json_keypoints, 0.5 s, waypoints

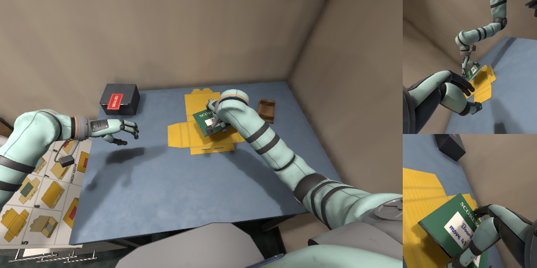R 513 -217 854, 5 -20 -98, 99 15 2, 81, tips 13 -18 99, 18 97 100, 3 96 102. L 469 80 909, 5 -37 -93, -15 92 -37, 26, tips 13 -20 105, 17 -59 105, 3 -59 105. Base. Head -17 50. Camera 114 -22 1390, 54 -19 -82, -29 -96 3
{"right": {"points": [506.7, -192.5, 971.4, 463.6, -224.6, 852.9, 563.0, -209.0, 855.2], "thumb": [12.8, -17.6, 99.1], "index": [18.0, 96.9, 100.0], "middle": [3.3, 95.8, 101.9]}, "left": {"points": [462.9, 124.3, 1020.4, 465.4, 101.3, 900.4, 472.1, 59.4, 917.3], "thumb": [13.1, -20.4, 104.8], "index": [17.5, -58.6, 105.2], "middle": [3.2, -58.8, 105.2]}, "base": [0.0, 0.0, 0.000], "head": [-0.296, 0.875]}

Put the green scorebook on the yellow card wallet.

{"right": {"points": [510.7, -165.5, 926.6, 460.6, -183.5, 807.9, 560.0, -198.5, 810.8], "thumb": [11.8, -5.6, 103.1], "index": [16.8, 85.9, 103.9], "middle": [3.3, 90.6, 102.9]}, "left": {"points": [462.9, 124.5, 1020.3, 465.2, 101.4, 900.3, 471.9, 59.6, 917.2], "index": [18.2, -59.4, 104.6], "middle": [3.3, -58.5, 105.6]}, "base": [0.1, 0.0, 0.000], "head": [-0.294, 0.874]}
